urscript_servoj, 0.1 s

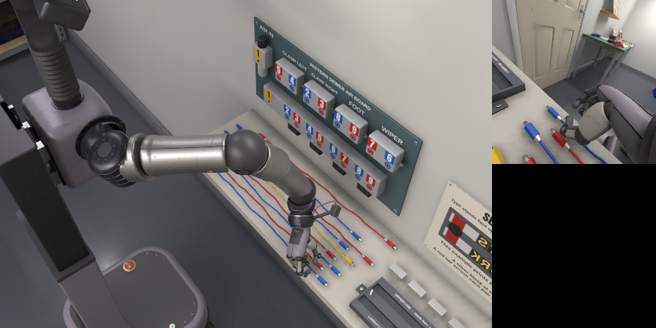R joints 114 44 4 88 97 69 25, 357 -490 30, 14 -51 -85, -96 -27 0, 9, tips 15 24 90, 15 55 92, 5 37 63, -9 34 55. Torso joints 775. Base. Camera -143 -952 1269, 36 52 -77, 80 -60 -4
servoj([1.9838, 0.7714, 0.0777, 1.5411, 1.6909, 1.2032, 0.4284])
rq_move(226)
set_thumb([0.015, 0.024, 0.090])
set_index([0.015, 0.055, 0.092])
set_middle([0.005, 0.037, 0.063])
set_ring([-0.009, 0.034, 0.055])
set_torso([0.775])
set_base([0.000, 0.000, 0.0000])

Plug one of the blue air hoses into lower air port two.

servoj([1.9702, 0.7737, 0.0814, 1.5224, 1.6908, 1.1962, 0.4163])
set_index([0.015, 0.055, 0.091])
set_middle([0.005, 0.037, 0.062])
set_ring([-0.009, 0.034, 0.056])
